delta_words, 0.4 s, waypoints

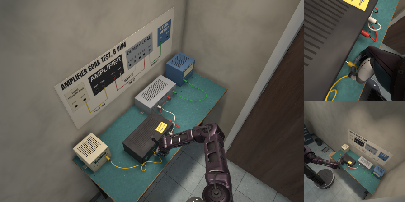R 7 1195 538, -54 81 -25, 56 56 61, 1, tips 14 29 90, 15 47 91, 6 38 53, -9 36 47, -18 35 42. Base. Camera 1234, -1 78 63, 100 2 0

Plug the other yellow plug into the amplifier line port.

R left 6 away 4 tipaway 0 close 1t502518489i504481485r500500500l501499501 B500500500
